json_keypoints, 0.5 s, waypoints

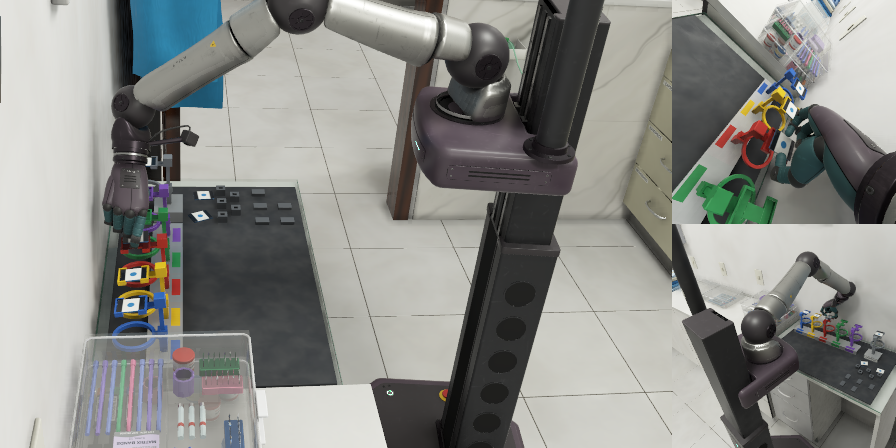R 654 178 939, 8 0 -100, -14 99 -1, 17, tips 17 24 107, 17 69 108, 7 45 62, -10 43 55, -22 42 51. Base. Camera 403 1453 1812, -7 -84 -54, -100 2 9
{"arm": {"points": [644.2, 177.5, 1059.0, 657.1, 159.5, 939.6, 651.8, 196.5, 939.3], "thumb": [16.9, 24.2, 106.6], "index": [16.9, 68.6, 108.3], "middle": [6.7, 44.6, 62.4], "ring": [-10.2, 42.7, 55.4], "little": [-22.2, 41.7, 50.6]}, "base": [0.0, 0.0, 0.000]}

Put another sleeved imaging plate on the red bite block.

{"arm": {"points": [645.5, 179.6, 1047.9, 656.8, 167.9, 928.5, 653.9, 190.2, 928.1], "thumb": [16.9, 29.8, 104.5], "index": [18.1, 61.1, 105.6], "middle": [6.7, 44.6, 62.3], "ring": [-10.5, 42.1, 56.1], "little": [-21.5, 41.7, 51.4]}, "base": [0.2, 0.0, 0.000]}
